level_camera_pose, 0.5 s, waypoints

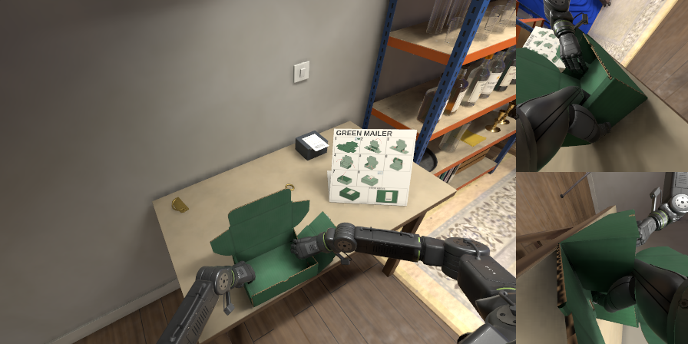R 76 874 519, -30 79 54, -91 -5 -42, 0, tips 13 32 104, 18 42 105, 2 42 104, -11 40 102, -24 40 92. L -111 865 405, -16 97 17, -84 -5 -53, 5, tips 13 -32 103, 18 -49 104, 3 -51 104, -10 -56 102, -23 -53 92. Base. Camera 1672, -5 68 73, 100 8 0
R519718380470579554409495458000t500500500i500500500m500500500r500500500l500500500 L472716351484597517416495447005t500500500i500500500m500500500r500500500l500500500 B500500500

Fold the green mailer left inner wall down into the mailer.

R519720380470579554409495458000t509528485i497481489m501496499r501497499l500497499 L473717352501595531413516453000t502480490i499508496m500506498r500502499l500501500
